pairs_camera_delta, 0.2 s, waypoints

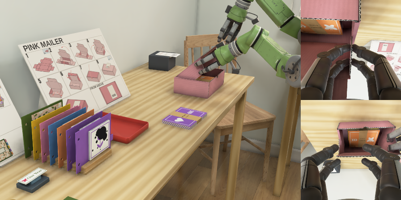R 323 -258 1563, -32 82 47, -45 30 -84, 49, tips 19 -33 146, 18 33 146, -18 32 147, -18 -32 146. L 201 -131 1476, -75 39 53, -44 31 -84, 0, tips 18 7 145, 18 -6 146, -18 -7 146, -18 6 146. Base. Camera 1278, 2 -94 -34

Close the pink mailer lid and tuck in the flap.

R: position x=-5 y=+11 z=-12 rotation rx=-0.4 ry=-0.1 rz=+0.1 grip=+1 thumb thumb_x=+0 thumb_y=-1 thumb_z=+0 index index_x=+0 index_y=+1 index_z=+0 middle middle_x=+0 middle_y=+1 middle_z=+0 ring ring_x=+0 ring_y=-1 ring_z=+0 | L: position x=-1 y=+0 z=+0 rotation rx=+0.1 ry=-0.1 rz=+0.0 grip=+1 thumb thumb_x=+0 thumb_y=-24 thumb_z=-15 index index_x=+0 index_y=+35 index_z=-24 middle middle_x=+0 middle_y=+36 middle_z=-25 ring ring_x=+0 ring_y=-35 ring_z=-24 | base forward=+0 left=+0 turn_left=+0.0
